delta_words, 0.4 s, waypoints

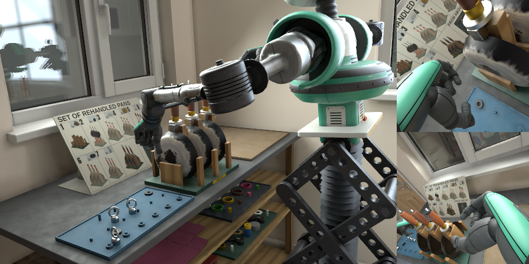R 187 107 1472, -50 47 -72, -82 0 57, 21, tips 14 22 125, 15 72 126, 6 43 74, -10 40 66, -22 39 59. L -160 342 1104, 0 100 0, 43 -1 -90, 22, tips 17 -21 107, 17 -72 108, 6 -43 74, -10 -40 66, -22 -39 59. Base. Camera 490, -1 25 97, 100 6 0

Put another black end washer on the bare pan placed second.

R right 0t500500500i500500500m500500500r500500500l500501500 L left 17 down 100 near 16 cw 3 tipleft 1 open 1t500500500m500500500r500500499l500500500 B500500500
